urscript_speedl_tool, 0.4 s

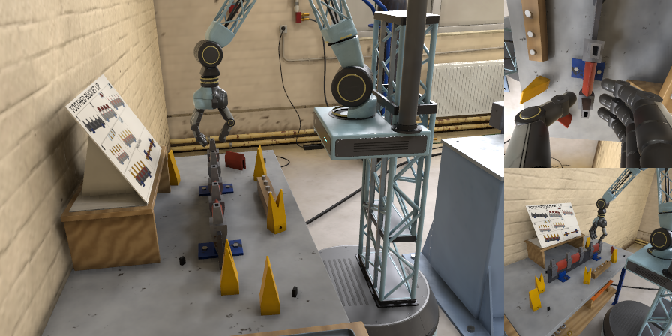R -155 466 1450, -3 100 -1, -98 -3 -18, 40, tips 0 -33 176, 30 31 178, 0 30 178, -30 30 178. Camera 660, -2 37 93, 100 4 0

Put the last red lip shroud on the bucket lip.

speedl(in_tool([-0.208, -0.071, -0.044, 0.01, -0.01, -0.64]), a=5)
rq_move(188)
set_thumb([0.000, 0.000, 0.000])
set_index([0.000, 0.000, 0.000])
set_middle([0.000, 0.000, 0.000])
set_ring([0.000, 0.000, 0.000])
